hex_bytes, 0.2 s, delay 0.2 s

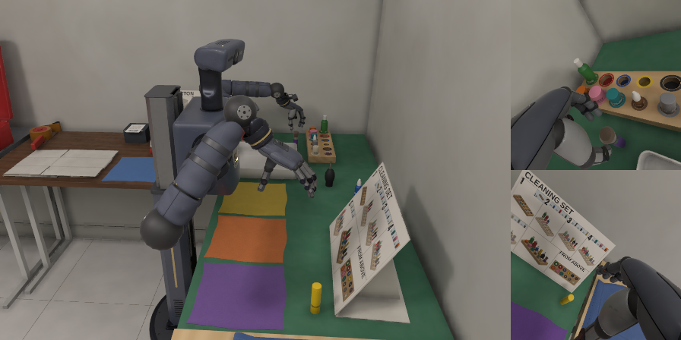R 70 486 871, 0 100 0, 100 0 -8, 96, tips 15 -12 123, 21 106 124, 4 106 125, -13 107 122, -28 104 102. L 198 723 1927, 7 99 -7, -76 1 -65, 46, tips 15 -17 125, 24 -77 126, 6 -78 126, -10 -40 66, -21 -39 59. Base. Camera 842, 0 45 89, 100 1 0

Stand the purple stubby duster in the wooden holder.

8008008008008008000008008008008008008008008008008008008008008008007F080488C7E68087FD862800800800800800800800800800800800800800800800800800800
